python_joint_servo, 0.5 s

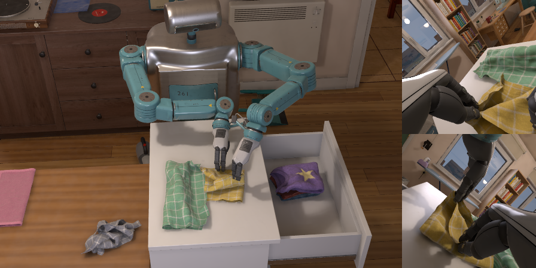R joints 98 -7 -95 88 26 -104 107, 564 84 237, 45 -5 -89, 86 -25 45, 0, tips 15 37 125, 21 50 125, 4 48 126. L joints 115 36 -100 84 86 -47 30, 655 128 284, 8 -14 -99, -90 41 -13, 0, tips 15 -38 125, 21 -50 125, 4 -49 126. Torso joints 241. Base. Camera 1980 -29 1600, -76 2 -65, 5 100 -2
right.servo_j([1.718, -0.126, -1.651, 1.541, 0.457, -1.814, 1.859])
right.gripper.move(0.000)
right.move_thumb(0.015, 0.037, 0.125)
right.move_index(0.021, 0.050, 0.125)
right.move_middle(0.004, 0.048, 0.126)
left.servo_j([2.004, 0.628, -1.746, 1.461, 1.502, -0.824, 0.523])
left.gripper.move(0.000)
left.move_thumb(0.015, -0.038, 0.125)
left.move_index(0.021, -0.050, 0.125)
left.move_middle(0.004, -0.049, 0.126)
torso.move(0.241)
base.move(0.000, 0.000, 0.000)

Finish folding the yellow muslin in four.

right.servo_j([1.749, -0.089, -1.613, 1.575, 0.477, -1.825, 1.825])
right.move_thumb(0.015, 0.047, 0.122)
right.move_index(0.020, 0.044, 0.123)
right.move_middle(0.004, 0.045, 0.125)
left.move_thumb(0.015, -0.047, 0.123)
left.move_index(0.021, -0.044, 0.124)
left.move_middle(0.005, -0.046, 0.124)
